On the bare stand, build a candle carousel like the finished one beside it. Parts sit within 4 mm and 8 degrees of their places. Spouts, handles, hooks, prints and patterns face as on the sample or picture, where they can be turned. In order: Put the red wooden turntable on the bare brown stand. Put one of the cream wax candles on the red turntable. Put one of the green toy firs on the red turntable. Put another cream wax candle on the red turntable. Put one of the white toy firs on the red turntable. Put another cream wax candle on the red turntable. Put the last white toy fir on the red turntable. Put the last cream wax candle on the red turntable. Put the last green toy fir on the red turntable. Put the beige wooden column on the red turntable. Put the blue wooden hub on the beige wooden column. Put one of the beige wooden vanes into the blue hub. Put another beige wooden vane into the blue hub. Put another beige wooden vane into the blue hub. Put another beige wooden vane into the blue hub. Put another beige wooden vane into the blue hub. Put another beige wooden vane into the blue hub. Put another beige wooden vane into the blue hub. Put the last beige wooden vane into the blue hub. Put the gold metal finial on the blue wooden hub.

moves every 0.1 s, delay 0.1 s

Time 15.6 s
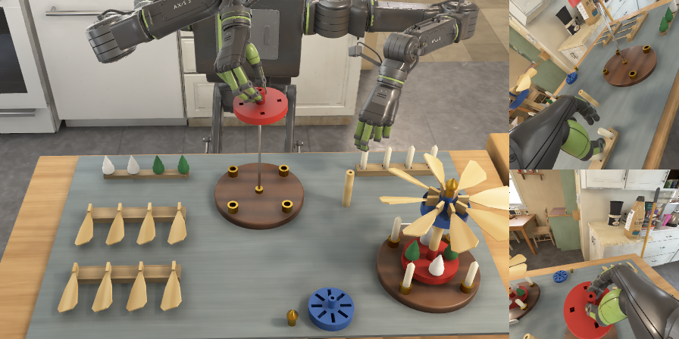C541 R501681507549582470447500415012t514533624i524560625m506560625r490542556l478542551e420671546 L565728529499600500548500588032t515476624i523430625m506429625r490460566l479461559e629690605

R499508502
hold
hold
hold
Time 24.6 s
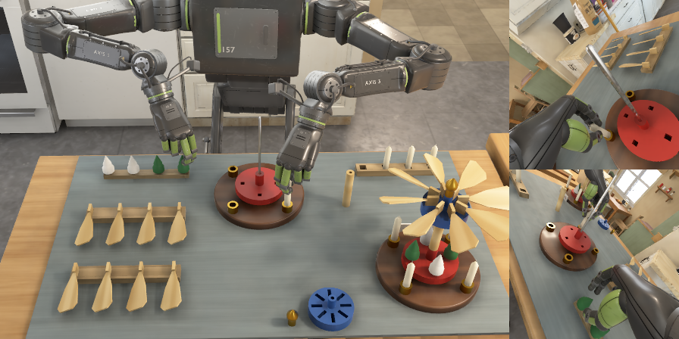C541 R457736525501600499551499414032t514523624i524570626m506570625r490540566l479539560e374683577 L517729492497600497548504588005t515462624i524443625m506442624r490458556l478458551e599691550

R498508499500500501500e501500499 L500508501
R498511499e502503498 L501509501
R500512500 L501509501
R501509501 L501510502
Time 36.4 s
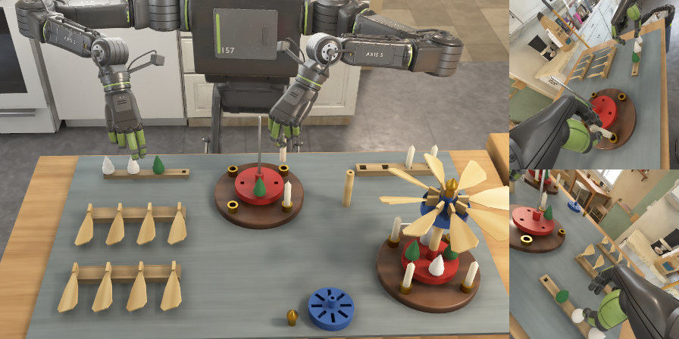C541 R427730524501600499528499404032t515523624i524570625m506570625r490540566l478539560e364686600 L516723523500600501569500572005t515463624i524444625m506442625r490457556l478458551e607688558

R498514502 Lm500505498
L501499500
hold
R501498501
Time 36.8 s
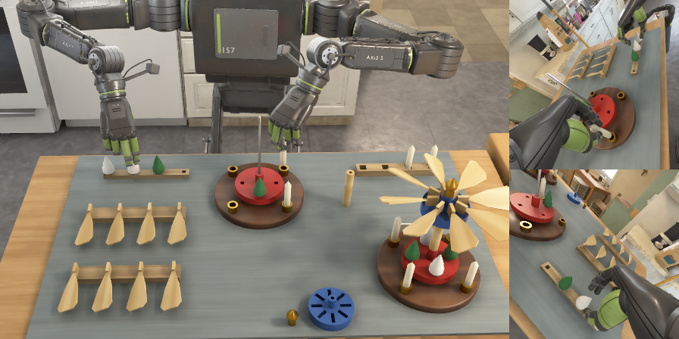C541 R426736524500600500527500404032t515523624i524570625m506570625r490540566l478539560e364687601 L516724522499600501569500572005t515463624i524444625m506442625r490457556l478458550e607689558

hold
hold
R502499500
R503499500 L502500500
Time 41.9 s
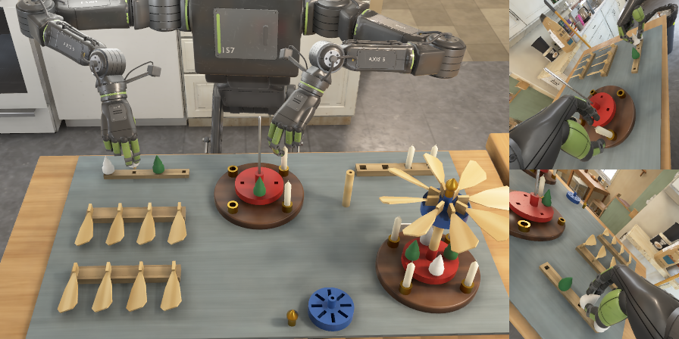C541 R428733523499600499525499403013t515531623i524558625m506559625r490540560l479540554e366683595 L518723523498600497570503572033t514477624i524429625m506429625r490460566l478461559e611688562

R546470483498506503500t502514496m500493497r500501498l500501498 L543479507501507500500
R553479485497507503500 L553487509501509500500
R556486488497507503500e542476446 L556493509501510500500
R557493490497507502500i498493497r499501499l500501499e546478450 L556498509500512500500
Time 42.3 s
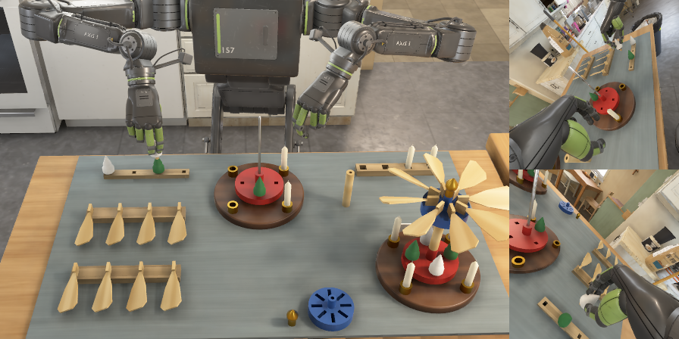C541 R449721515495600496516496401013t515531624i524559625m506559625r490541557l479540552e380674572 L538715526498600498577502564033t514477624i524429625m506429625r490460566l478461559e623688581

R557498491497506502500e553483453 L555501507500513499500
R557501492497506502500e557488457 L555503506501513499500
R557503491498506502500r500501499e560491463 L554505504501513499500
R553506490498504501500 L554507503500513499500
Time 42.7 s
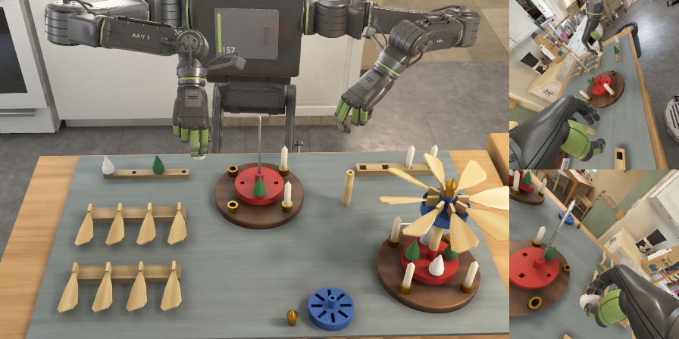C541 R474720510492599493506493400013t515531624i524559625m506559625r490542557l478541551e405668553 L562716529498600500588502548033t514477624i524429625m506429625r490460566l478461559e628689598

R547508491498503501500 L554508502500512499500
R533511493498502501500 L551509501500511499500
R517517497499501500500 L545512500500509498500
R504515499 L533515500500506498500
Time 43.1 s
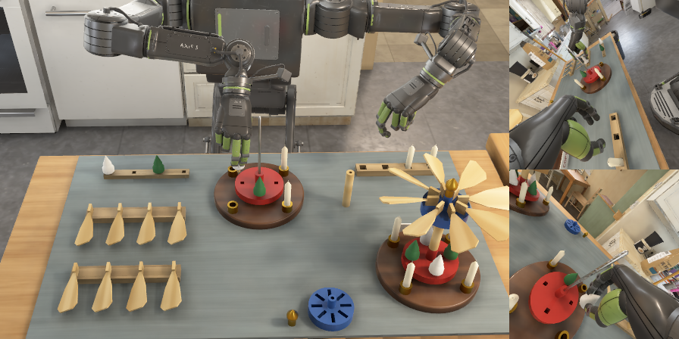C541 R492725506489599491502491400013t515531624i524559625m506559625r490542556l478541551e421670546 L586720529499600500595501532033t514477624i524429625m506429625r490460566l478461559e629690604

R499507500 L517517500500503499500
L506514500500502499500
L501507501
hold
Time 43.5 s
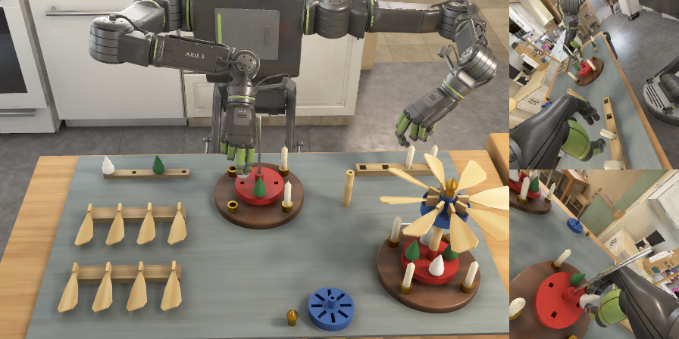C541 R493729506490599491502491400013t515531624i524559625m506559625r490542556l478541551e421671545 L593727528500600500596500528033t514477624i524429625m506429625r490460566l478461559e629690605

hold
hold
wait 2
R498499502 L497498501
R497499502
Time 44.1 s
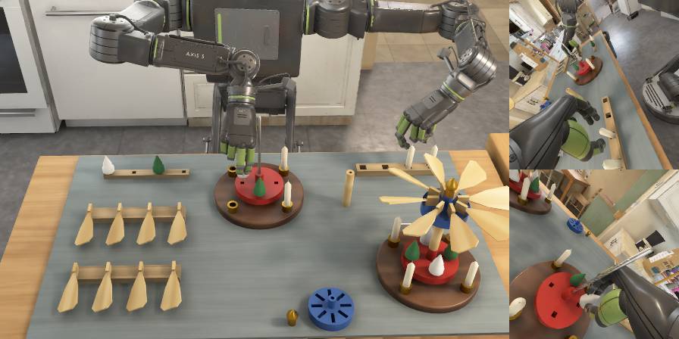C541 R493729506490599491502491400013t515531624i524559625m506559625r490542556l478541551e421671545 L593727528500600500596500528033t514477624i524429625m506429625r490460566l478461559e629690605

hold
hold
hold
R500501501499500502500
R500502501498500504500
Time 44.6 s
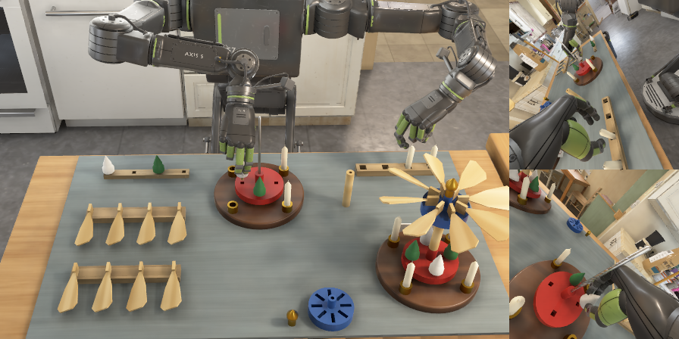C541 R492729506489599491502491400013t515531624i524559625m506559625r490542556l478541551e421671545 L593727528500600500596500528033t514477624i524429625m506429625r490460566l478461559e629690605

R500503501
R499504501e505500499
R499506501e503501499
R499506501e503502499
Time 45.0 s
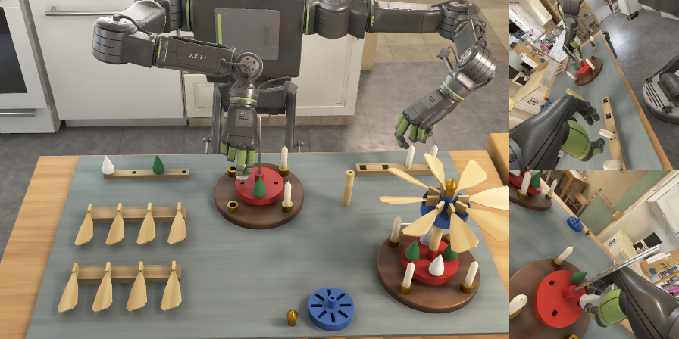C541 R493731506486598489502490401013t515531624i524559625m506559625r490542556l478541551e423671545 L593727528500600500596500528033t514477624i524429625m506429625r490460566l478461559e629690605

R499505501
R499504502 L499498501
hold
R499502501
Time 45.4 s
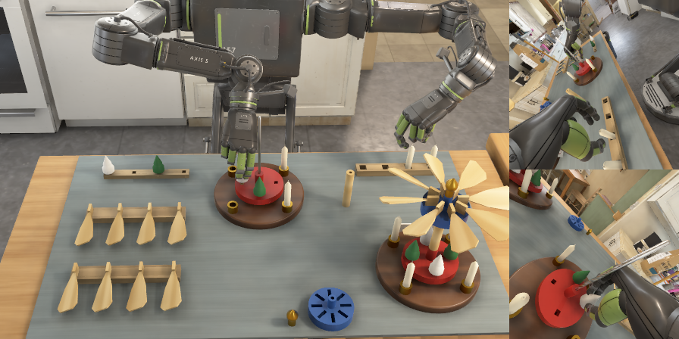C541 R493733506486598489502489401012t515531624i524559625m506559625r490542556l478541551e423672545 L593727528500600500596500528033t514477624i524429625m506429625r490460566l478461559e629690604

hold
hold
R499504501 L499505500
R499506501 L499512500
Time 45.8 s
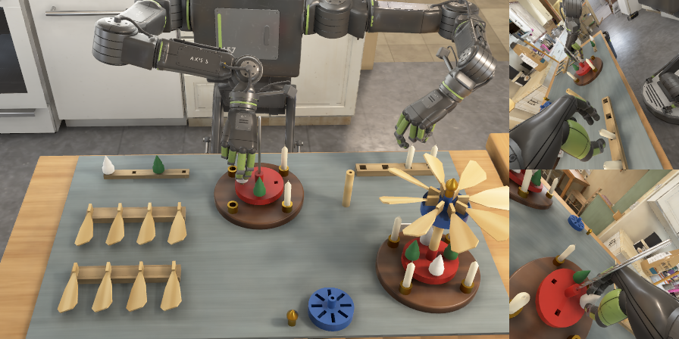C541 R493733506486598489502489401012t515531624i524559625m506559625r490542556l478541551e423672544 L593728528500600500596500528033t514477624i524429625m506429625r490460566l478461559e629690604

R499507501 L499516501
R499507501 L500516502
L500512501
R499504502 L499507501
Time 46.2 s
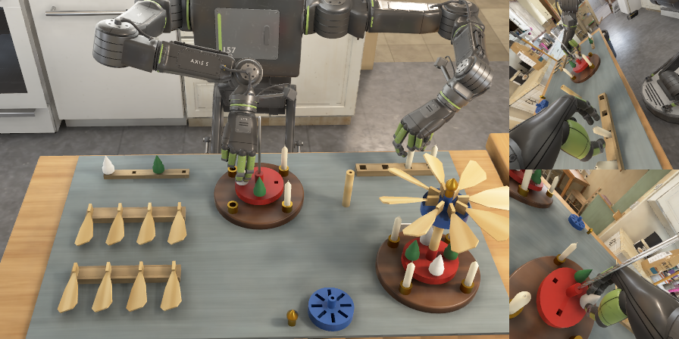C541 R493734506486598489502489401012t515532624i524558625m506559625r490542556l478541551e423673544 L593735528500600500596500528033t514477624i524429625m506429625r490460566l478461559e629690605

R499502502 L499503500
R499500502
hold
R499500501
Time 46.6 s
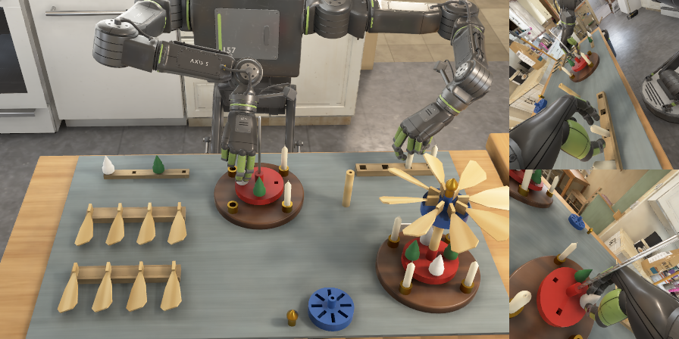C541 R493734506486598489502489401012t515532624i524559625m506559625r490542556l478541551e423673544 L593736528500600500596500528033t514477624i524429625m506429625r490460566l478461559e629690605

hold
hold
R499500499500492500500
R499500496500484500500
R499500495500479500500
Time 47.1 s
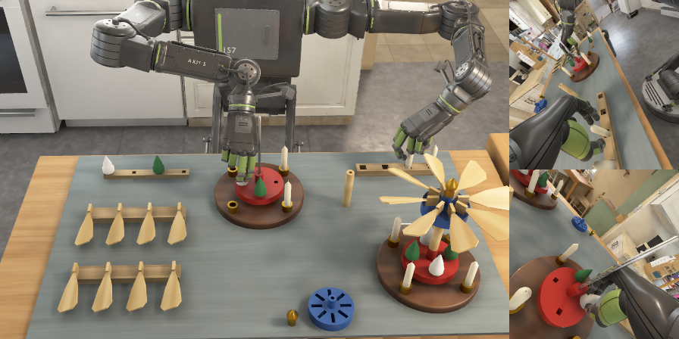C541 R493734505487598488514490401012t515532624i524559625m506559625r490542556l478541551e420674545 L593736528500600500596500528033t514477624i524429625m506429625r490460566l478461559e629690605

R500500494500475500500e480502506
R502500493500473500500e478501507
R503500493500471499500e480504507 L499499501
R503500493500470499500e483505506
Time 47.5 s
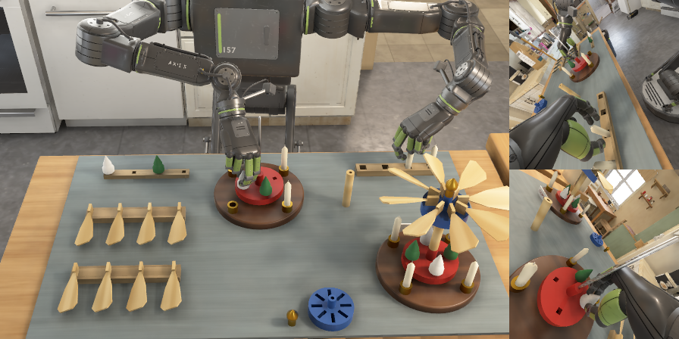C541 R494734501493598484551490414012t515532624i524559625m506559625r490542556l478541551e411675548 L593736528500600500596500528033t514477624i524429625m506429625r490460566l478461559e629690605

R504500493500469500500
R506500494500469500500
R506500495500469499500
R507499495499470499500
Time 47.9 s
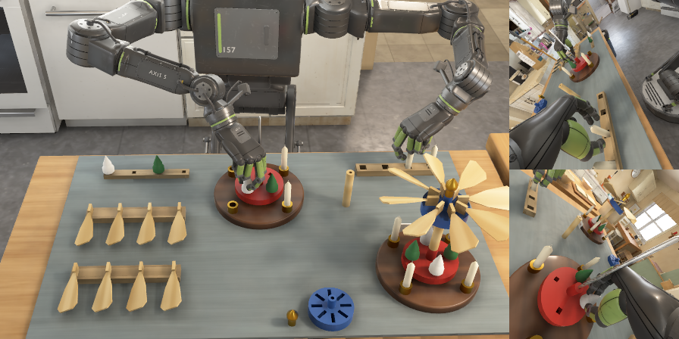C541 R496734498500598483584491446012t515532624i524559625m506559625r490542556l478541551e407677549 L593736528500600500596500528033t514477624i524429625m506429625r490460566l478461559e629690605

R507499496499471499500
R507499497500472500500
R507499498500474500500
R507499500499477499500
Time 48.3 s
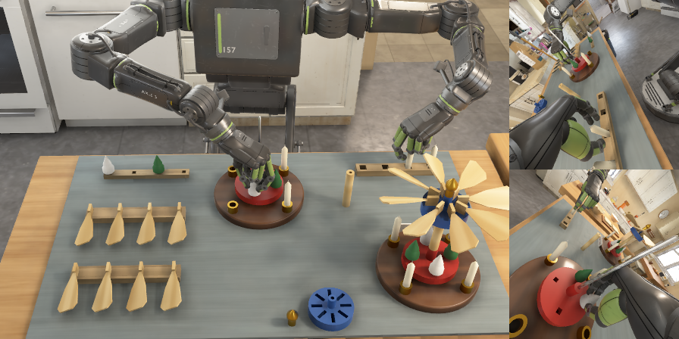C541 R500734497507599484598491485012t515531624i524559625m506559625r490542556l478541551e410686547 L593736528500600500596500528033t514477624i524429625m506429625r490460566l478461559e629690605

R505498501499480499500
R502499501499488500500
hold
R499499501
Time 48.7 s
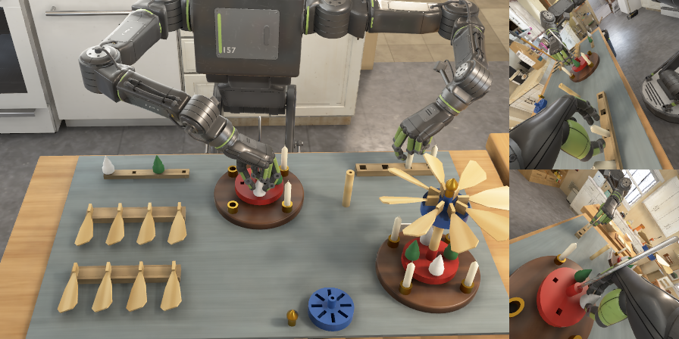C541 R502734497510598485599490503012t515532624i524559625m506559625r490542556l478541551e413690545 L593736528500600500596500528033t514477624i524429625m506429625r490460566l478461559e629690605

R499499501500500500500
hold
Rt502511497i498494498m500494497r500501500 Lt501495500i500505500m500504500
Rt501504499i499498499m500498499r500501500
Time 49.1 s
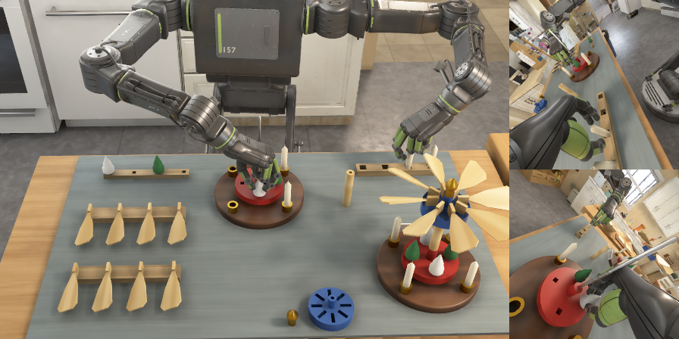C541 R502734496510598485599490503013t515531624i524559625m506559625r490542556l478541551e413690545 L593736528500600500596500528031t515476624i524430625m506430625r490460566l478461559e629690605

Rt500499500i500501500m500501500r500499500 Lt500495500i500505500m500504500
Rt500497500i500503500m500503500r500499500 Lt500496500i500505500m500504500
Rt500495500i500505500m500505500 Lt500496500i500505500m500504500
Rt500491500i500511500m500511500r500499504l500499501 Lt500496500i500505500m500504500
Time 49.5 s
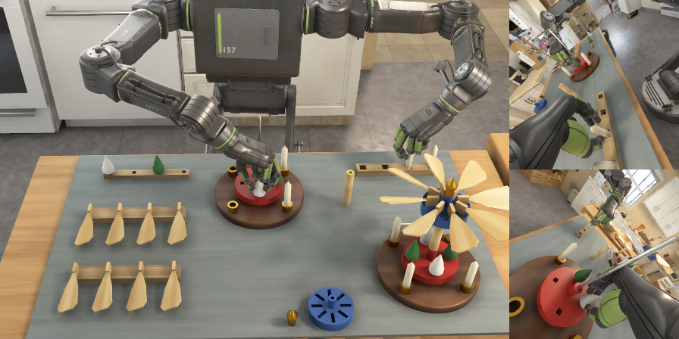C541 R502734497510598485599490503019t515528624i524562625m506562625r490542556l478541551e413690545 L593736528500600500596500528019t515470624i524437625m506435625r490460566l478461559e629690605

Rt500494500i500509500m500509500l500498505 Lt500496500i500505500m500504500
Rt500498500i500505500m500505500r500499507l500499504 Lt500496500i500505500m500504500
Lt500496500i500506500m500504500
Rr500500504l501500502 Lt500496500i499506500m500504500
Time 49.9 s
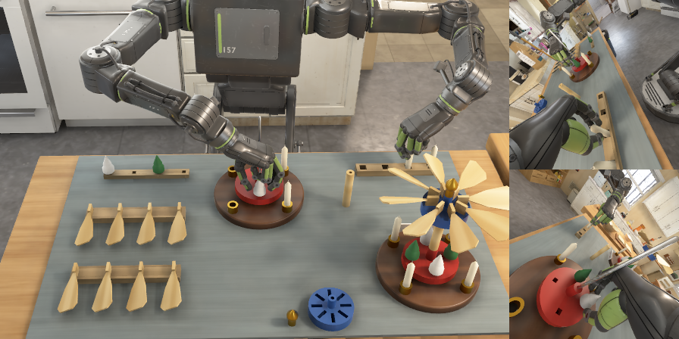C541 R502734497510598485599490503032t515523624i524570625m506570625r490540563l478540555e413690545 L593736528500600500596500528010t515466625i524443626m506440625r490460566l478461559e629690605

Rr500500502 Lt500501500i499501500m500504501
Rr500500502l500500502 Li499500499m500504500
Rl500500502 Lm500502500
Lt501491498i500506499m500501499
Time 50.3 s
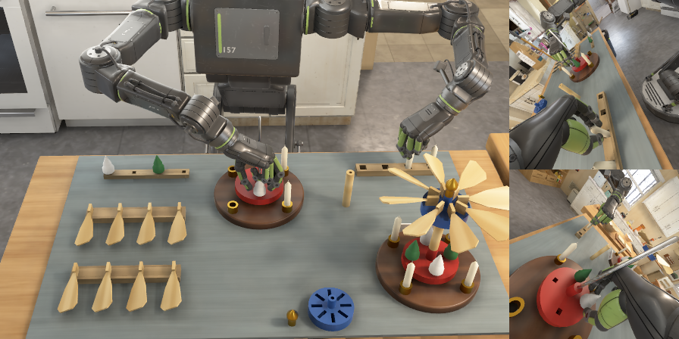C541 R502734497510598485599490503032t515524624i524570625m506570625r490540566l478540558e413690545 L593736528500600500596500528009t515468625i524444625m506444625r490460566l478461559e629690605

Lt501486496i499508498m500502498r500500497l501500497
Rl500500501 Lm500503498
R499496501 L499497501m500504498r500500497
R499485501e500490501 L499485501t502489497r500500497l501499497
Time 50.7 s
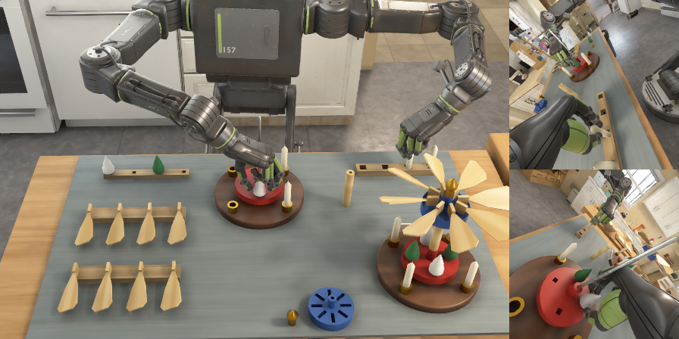C541 R502734496510598485599490503032t515524624i524570625m506570625r490540566l478540559e413690545 L593736528500600500596500528006t514465624i524445626m506443625r490460563l479461557e629690605

R497474500500501500500e500483501 L497471500
R487473497501506500500 L490461495500503500500i498507498r500500497
R475478493502512499500 L480457487500506500500t502488497m500505498r500500497l500500498
R458486489502519499500 L468462479500507500500l500500498e491498459
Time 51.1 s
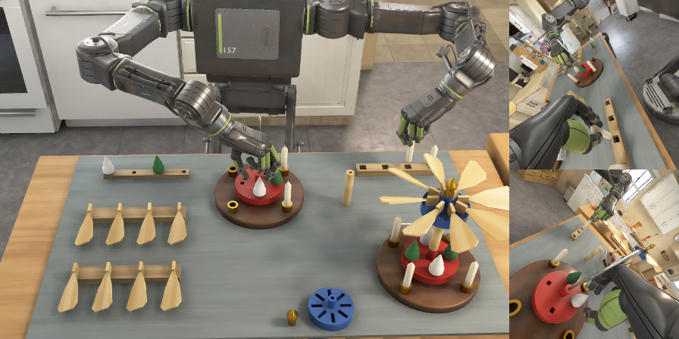C541 R497724495509599486599490494032t515524624i524570625m506570625r490540566l478540559e409683547 L589721525500600500597500524006t514465624i524445626m506443625r491460559l479460554e628690598

R446490488503524500500 L460468473500507500500t503488496i498508497r500499497l500500498
R440493493503528500500 L455474471500508500500l500499498e482493451
R438496500504530499500 L453479472500508500500e479492452
R439497507504531499500 L452483473500508500500t503487496m499506497r499499499e475491453
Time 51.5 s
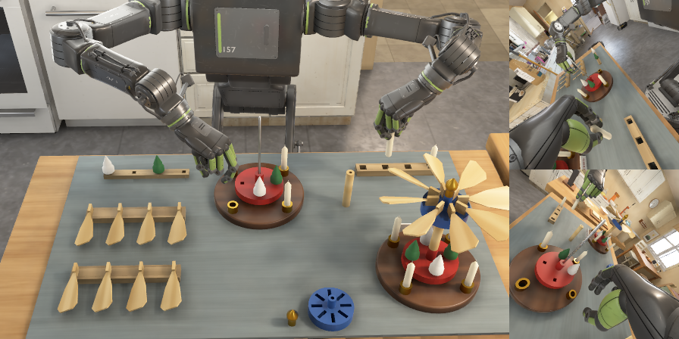C541 R471721491505599488588490454032t515524624i524570625m506570625r490540566l478540559e392678558 L570709513500600500599500512005t514465624i524445626m507443625r491459557l479459551e621688577

R440499513504532500500 L451486473500508500500t503485496i498508497l500499500
R441499519504532500500 L449488474499508500500t503485495i498509497r499498499
R443502524504531499500e469495541 L448491475499507500500
R445504529504530499500 L447494478499507500500
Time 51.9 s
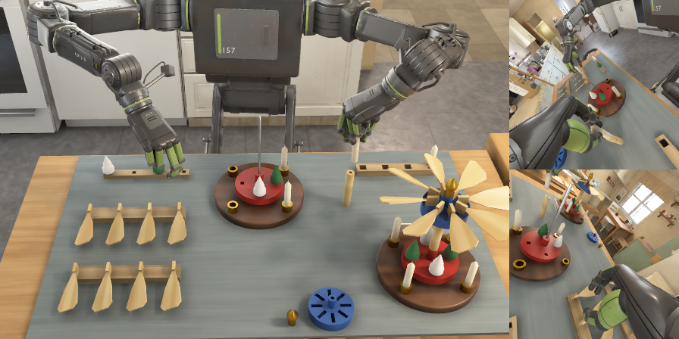C541 R445722499501600492558493419032t515524624i524570625m506570625r490540566l478540559e376675576 L548704501500600501600500500005t515464624i524445626m506444625r490457556l478458551e607684558

R447505532504528500500 L446496480499508500500
R450506535504526500500 L445498483499507500500e457493468
R452508536504524500500 L445501485499507500500e457493474
R456514536503521500500 L445505489499506500500e457496477
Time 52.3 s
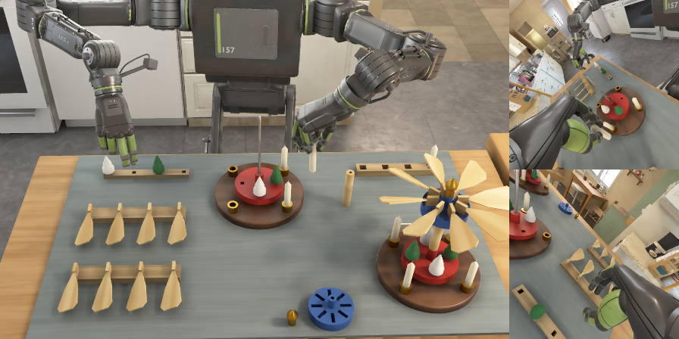C541 R423725514500600496521496402032t515524624i524570625m506570625r490540566l478540559e366679596 L523704493500600500599500489005t515464624i525445626m506444625r490457556l478458551e588681544

R461519533503517500500 L445508492500506500500e455500480
R475521522502511500500 L445512495500506501500e457502484
R489523512502506500500 L447518497499505501500
R498514504 L453524500499504500500
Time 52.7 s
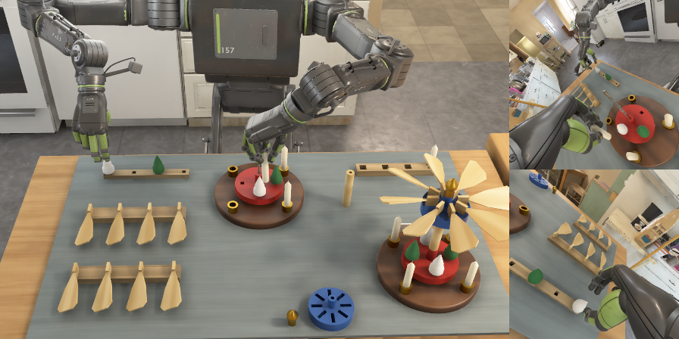C541 R411734524500600499502499400032t515524624i524570625m506570625r490540566l478540559e362686609 L498710490500600501598500480005t515464624i525445626m506444625r490457556l478458551e569682536

L461529502499503500500
L476529503499502501500
L491526503
L499515502500501501500
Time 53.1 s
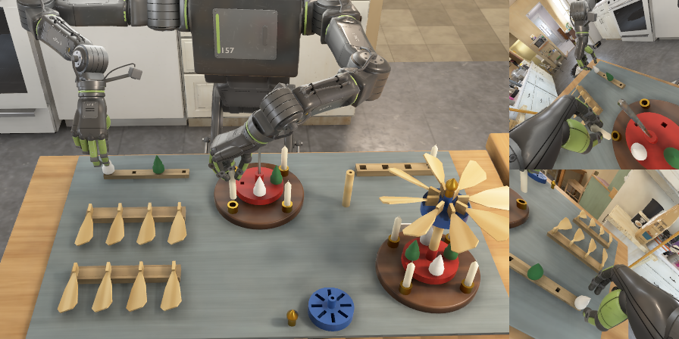C541 R410736524500600500502500400032t515524624i524570625m506570625r490540566l478540559e362686609 L486723491500600500597500477005t515464624i525445626m506444625r490457556l478458551e561689534

hold
L501499501500500500500
hold
hold
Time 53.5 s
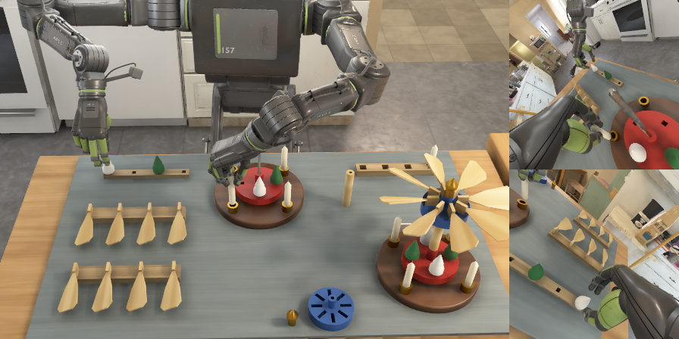C541 R411736524500600500502500400032t515524624i524570625m506570625r490540566l478540559e362686609 L486724491500600500597500476005t515464624i525445626m506444625r490457556l478458551e561690534

hold
R502499501 L502498501i497510496
R503499501 L504499501
hold
hold
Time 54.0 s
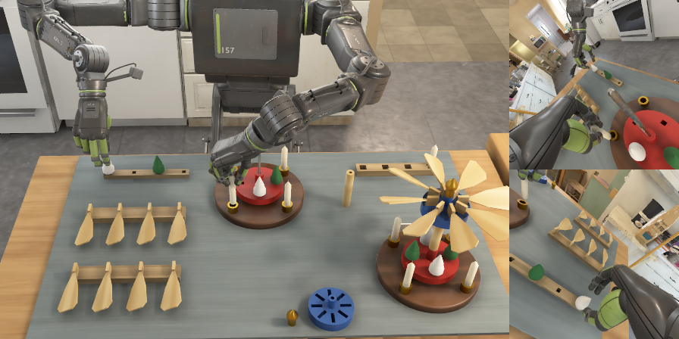C541 R411736524500600500502500400032t515524624i524570625m506570625r490540566l478540559e362686609 L487724491500600500597500476005t514464624i524446626m506444625r490457556l478458551e562690534

hold
L501501502503500501500
R501499501500501500500 L501502503507500503500
L501502502
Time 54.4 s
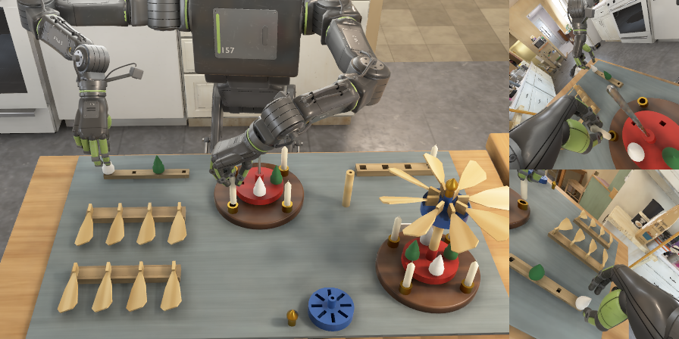C541 R411736524500600500501500400032t515524624i524570625m506570625r490540566l478540559e362686609 L487725491498600505597503476005t514464624i524446626m506444625r490457556l478458551e561691534

hold
R501498501 L501499502
R501498501
hold
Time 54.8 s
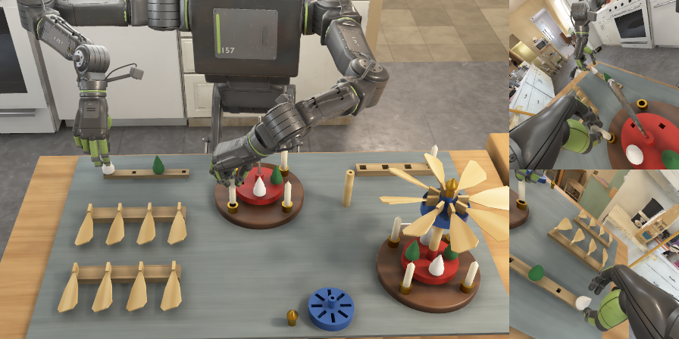C541 R411736524500600500501500400032t515524624i524570625m506570625r490540566l478540559e362686608 L487725492497600507597504476005t514464624i524446626m506444625r490457556l478458551e561691534

L501500501
L501501501
L501502502
L501503502
L501505501
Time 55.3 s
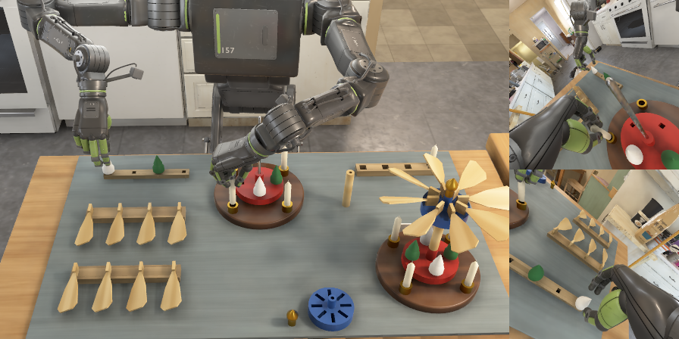C541 R411736524500600500501500400032t515524624i524570625m506570625r490540566l478540559e362686608 L487726492497600506597504476005t514464624i524446626m506444625r490457556l478458551e561692534

L501506501e499500499
L501506501
L501507501
hold
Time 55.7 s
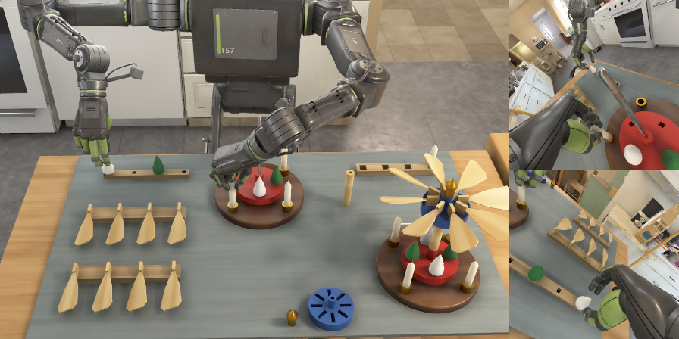C541 R411736524500600500501500400032t515524624i524570625m506570625r490540566l478540559e362686608 L487728492497600506597504476005t514464624i524446626m506444625r490457556l478458551e561693534

hold
hold
R501504500 L502506500
R501509500500500501500 L502510500
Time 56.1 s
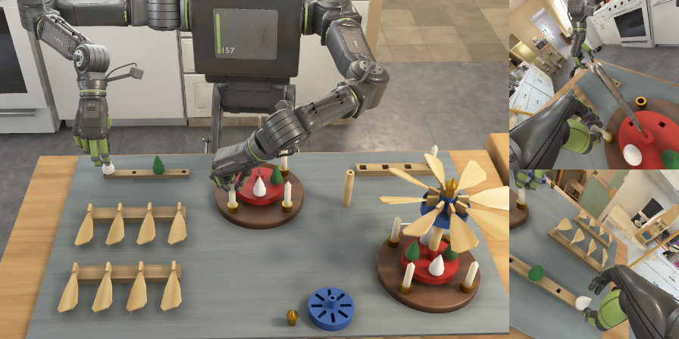C541 R411736524500600500501500400032t515524624i524570625m506570625r490540566l478540559e362687608 L487729492497600506597505476005t514464624i524446626m506444625r490457556l478458551e561693534

R501512501 L502512500
R502512501 L502511500
R501509500 L502508501
R501505500
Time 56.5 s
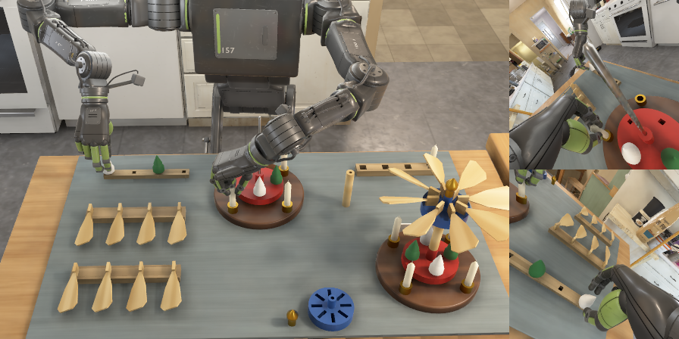C541 R411741524499600500501500400032t515524624i524570625m506570625r490540566l478540559e362687608 L487732492497600506597505476005t514465624i524446626m506444625r490457556l478458551e561694534

R501502500 L502503501
L502500501t504485495
R501499501 L502499501
hold
